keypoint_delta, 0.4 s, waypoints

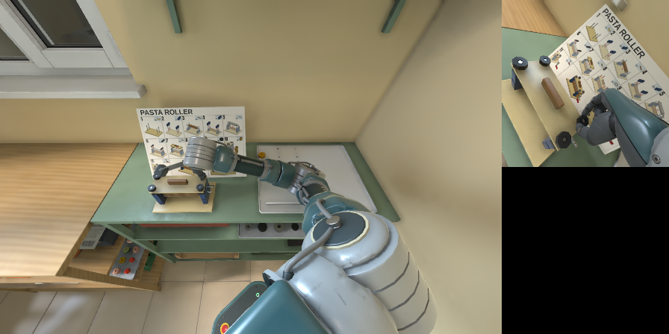R -181 493 373, 2 100 0, -46 1 89, 7, tips 18 33 123, 17 66 125, 6 43 67, -9 40 60, -21 40 54. Base. Head -39 50. Camera 618, 0 77 64, 100 0 0

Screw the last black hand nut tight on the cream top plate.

R503498501492499507508499499t497510497i501487496m500500497r500500499l500501498 B500500500
